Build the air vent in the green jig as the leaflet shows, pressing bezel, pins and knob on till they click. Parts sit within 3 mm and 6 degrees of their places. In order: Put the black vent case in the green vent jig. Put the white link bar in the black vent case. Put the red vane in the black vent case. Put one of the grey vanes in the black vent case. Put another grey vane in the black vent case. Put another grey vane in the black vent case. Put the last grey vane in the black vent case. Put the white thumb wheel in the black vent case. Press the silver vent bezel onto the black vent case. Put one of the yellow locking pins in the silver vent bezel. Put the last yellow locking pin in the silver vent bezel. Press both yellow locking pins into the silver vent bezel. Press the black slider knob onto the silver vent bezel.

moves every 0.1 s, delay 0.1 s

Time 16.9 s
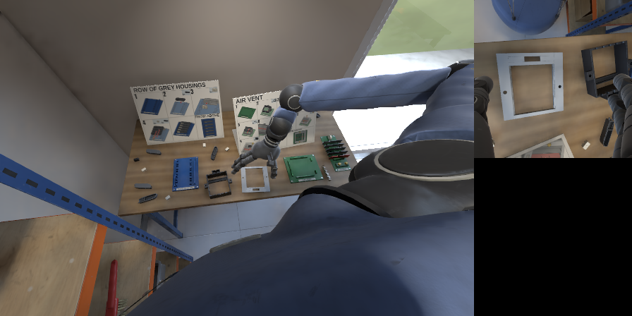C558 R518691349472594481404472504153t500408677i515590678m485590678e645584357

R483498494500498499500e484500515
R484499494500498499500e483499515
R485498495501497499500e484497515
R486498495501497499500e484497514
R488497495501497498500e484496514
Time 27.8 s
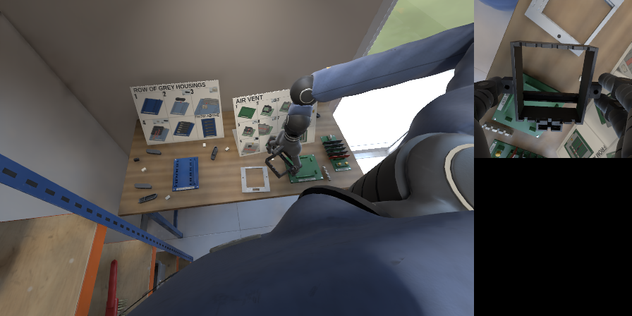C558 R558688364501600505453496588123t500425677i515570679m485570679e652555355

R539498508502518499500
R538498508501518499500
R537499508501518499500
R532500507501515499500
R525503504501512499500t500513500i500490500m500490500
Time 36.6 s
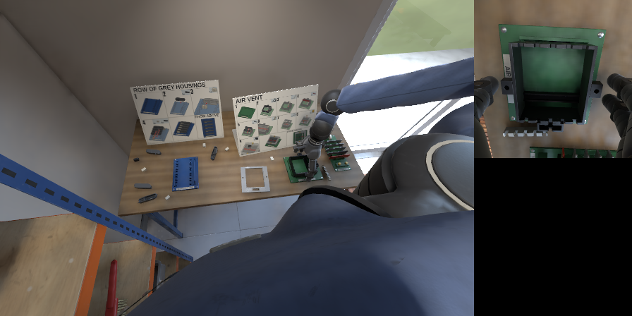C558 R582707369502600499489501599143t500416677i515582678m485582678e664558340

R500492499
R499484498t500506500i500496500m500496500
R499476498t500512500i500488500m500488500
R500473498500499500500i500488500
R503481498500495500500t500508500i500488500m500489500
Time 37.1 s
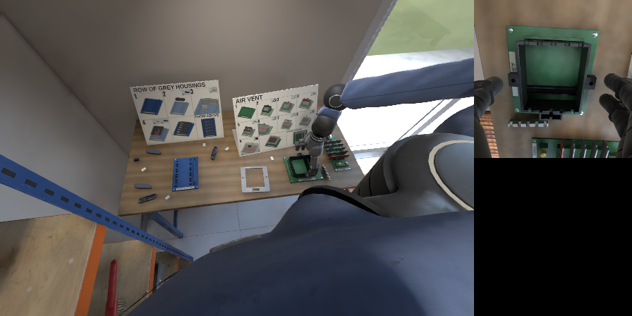C558 R582698369501600500489501599123t500427677i515572678m485572678e667557335

R505492497500491500500t500505500i500488500m500488500
R508497496500487499500t500504500i500488500m500488500
R510498495501484500500t500505500i500488500m500488500
R510499495501482500500t500507500i500488500m500488500
R511499494501482500500t500508500i500488500m500488500
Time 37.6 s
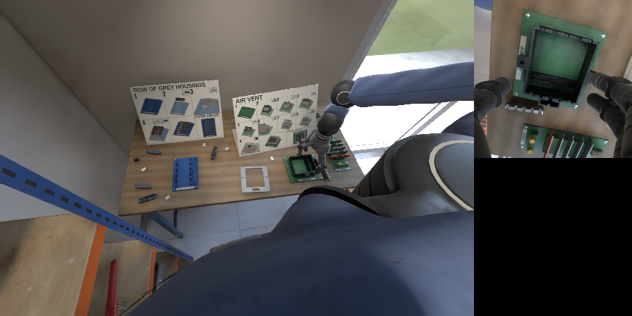C558 R587697368501600501464500593099t500434677i515556678m485556678e671556329

R511499494501482501500t500509500i500488500m500488500
R511498494501482501500t500509500i500488500m500488500
R511498495500482500500t500509500i500488500m500488500
R510498495500482500500t500509500i500488500m500488500
R511499495501482501500t500511500i500488500m500488500e509499480
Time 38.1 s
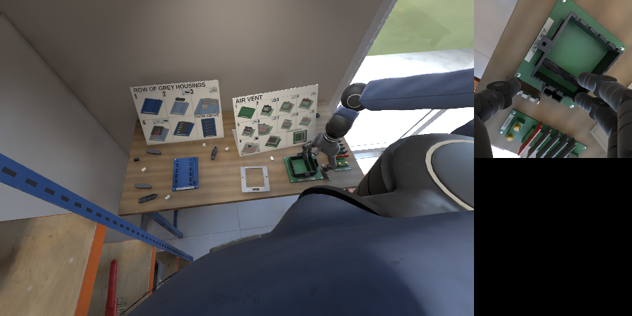C558 R593696366500600502434499575069t500448677i515538678m485539678e675554321

R511499494501482501500t500511500i500488500m500488500e509500479
R511498494501482501500t500512500i500488500m500488500e508499481
R511498495500481501500t500512500i500488500m500488500e507498483
R511499494500482500500t500513500i500495500m500495500e506499485
R511499496501482500500t500513500i500495500m500495500e506498485
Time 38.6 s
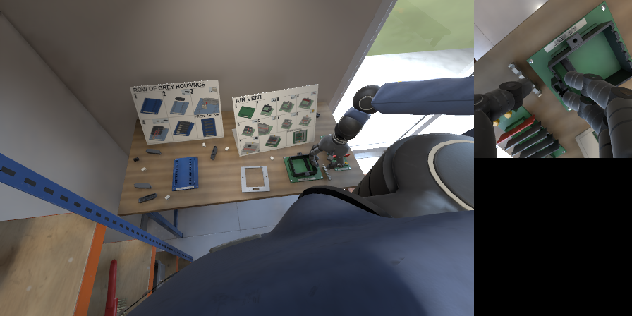C558 R599696363498600502412497547035t500465677i515522678m485522678e679554312

R511499495501482501500t500513500e505498483
R511498495500482501500t500502499i500497499m500496499e506498484
R511498495500482501500t500504498i500495499m500495499e505497486
R511499495500482501500t500502500i500499500m500499500e505498486
R511499495500482500500t500507499i500497499m500497499
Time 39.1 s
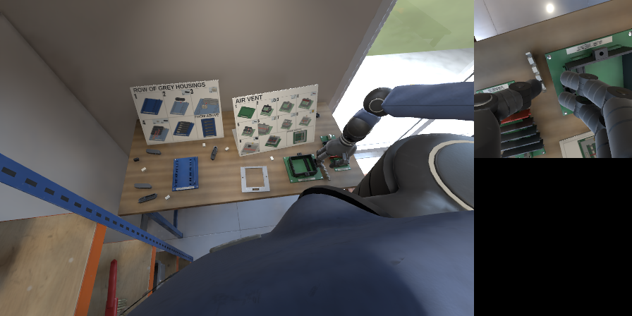C558 R606697361496600501401495514020t500475676i515517677m485518678e682553304

R511499495500482500500t500509498i500496499m500496499
R510500495500483501500t500502500i500502500m500502500
R509502495500484501500i500503501m500503501
R507510496500488500500
R504518497500493500500
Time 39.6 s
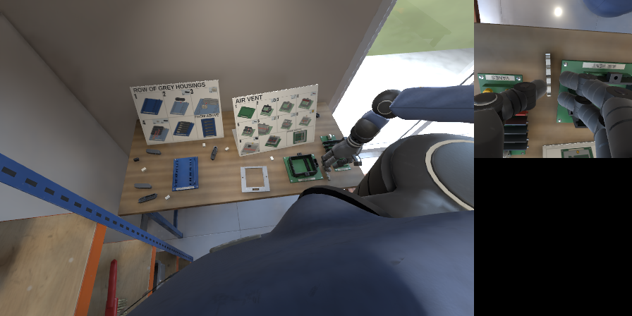C558 R611699360495600499401495484017t500480676i515519678m485519678e683551301

R501519499e496504510
R500515499e497504508
R499508499e497502506
Re501501500
hold
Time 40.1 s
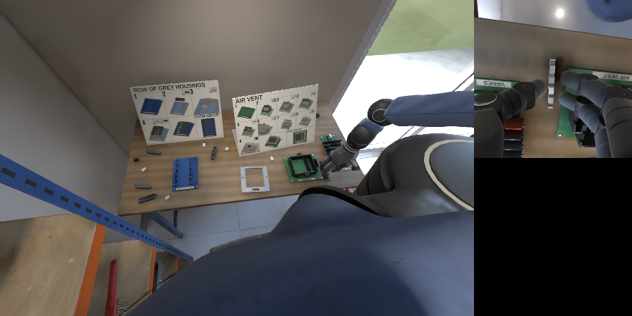C558 R611706359494600499402494482017t500479676i515519678m485519678e681553305

hold
R500503498500499500500
R501508498
R501510498500499499500
R500509499
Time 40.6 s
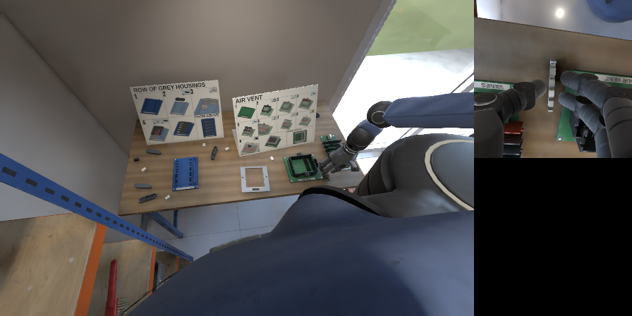C558 R612710359495600499402495481017t500479676i515519678m485519678e681553307

R499505499
hold
hold
hold
R500500499t500502500i500498500m500498500
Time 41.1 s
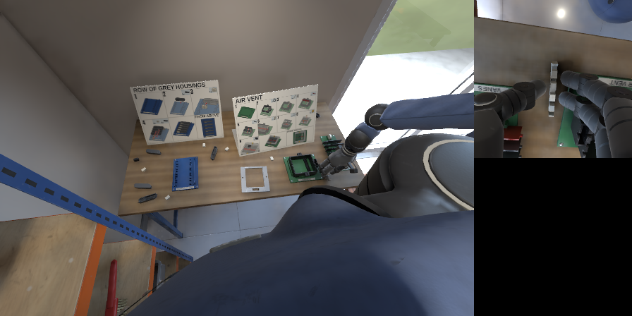C558 R612711359495600499402495480017t500479676i515519678m485519678e680553308

R499502499501500499500m500498499
R499502498501500497500m500498500
R498501498501500496500t500502499i500498499m500497499
Rt500499500i500501500m500501500
Rt500503499i500497499m500498499
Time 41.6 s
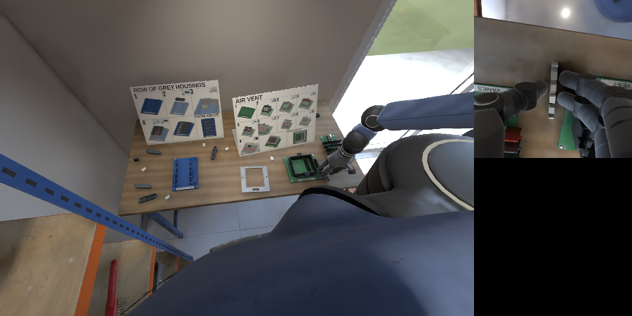C558 R611713359499600500402499480013t500482676i515517677m485517677e679554311

Rt500506498i500495499m500496499
Rt500503501i500496501m500497501
Rt500502501i500497501m500497501
Rt500496502i500497501m500497501
Ri500495500m500495500
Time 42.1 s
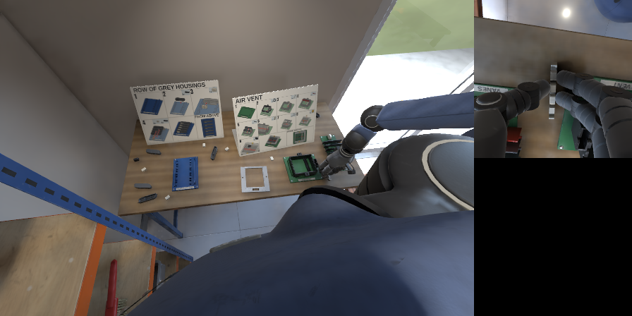C558 R612713359499600500402499480007t500484676i515513678m485514678e679554311

Ri500494500m500495500
Ri500495500m500495500
Rt500503499i500499499m500499499
Rt500508497i500498498m500498498
Rt500512495i500496497m500496497
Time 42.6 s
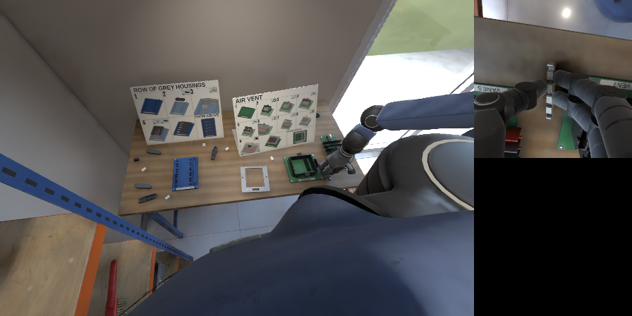C558 R612713359499600500402499480005t500482677i515509678m485510678e679554311

Rt500511496i500494497m500494497
Rt500509497i500493497
Rt500508497
hold
hold
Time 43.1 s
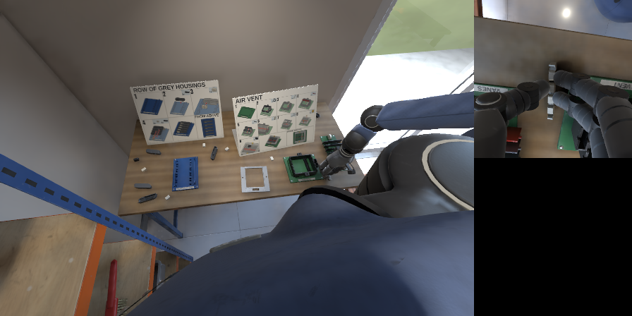C558 R612713359499600500402499480003t500484676i515510678m485510678e679554311

R500492498
R499483499500500499500
R495472500500501498500
R489464502501501496500
R479469506502502491500
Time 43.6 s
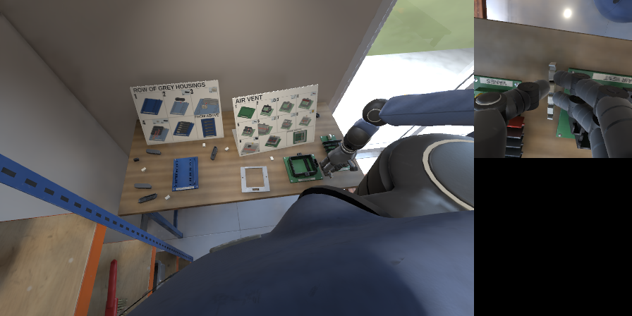C558 R609700360504600502402504482003t500484676i515510678m485510678e680552308

R470480509502503487500
R467490511501503486500
R468496511501502487500
R470499510501502487500
R472500508501503488500
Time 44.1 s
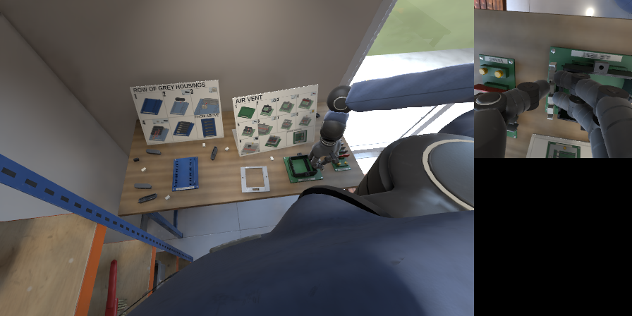C558 R595697365524597504404525486003t500484676i515510678m485510678e664558339

R475501506502502489500
R483505503501501492500
R491508500500501496500
R497506499
R499501499500500499500
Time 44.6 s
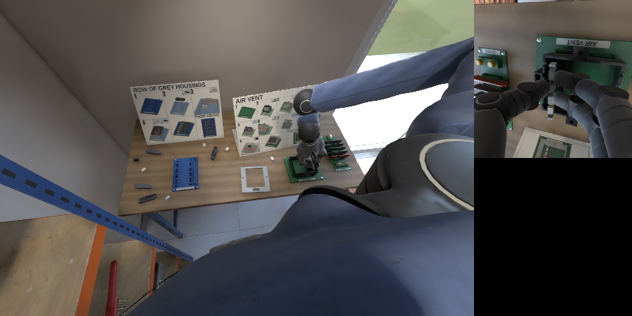C558 R588700367535594504407535489003t500484676i515510678m485510678e649564357

hold
hold
hold
hold
R499502498501500499500
